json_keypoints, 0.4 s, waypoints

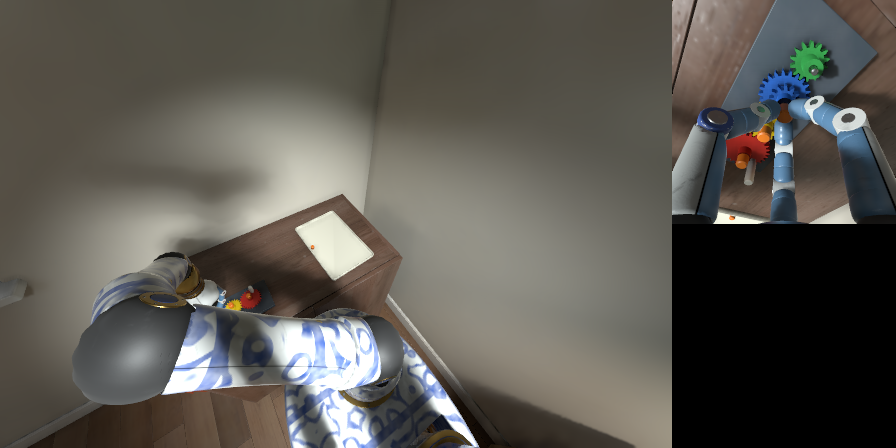R 417 294 66, 1 0 -100, 100 8 1, 9, tips 0 -12 145, 12 6 145, -10 6 145. Base. Camera 7 111 755, 57 -34 -75, -51 -86 0
{"arm": {"points": [415.1, 293.8, 185.5, 402.2, 293.0, 65.3, 430.9, 295.3, 65.7], "thumb": [0.0, -12.3, 145.4], "index": [11.5, 6.5, 145.3], "middle": [-10.1, 5.6, 145.3]}, "base": [0.0, 0.0, 0.000]}

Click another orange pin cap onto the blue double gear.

{"arm": {"points": [416.3, 292.6, 177.5, 407.7, 292.4, 57.4, 427.6, 294.0, 57.6], "thumb": [0.0, 3.7, 136.4], "index": [-7.7, -6.2, 132.3], "middle": [8.9, -5.3, 132.3]}}
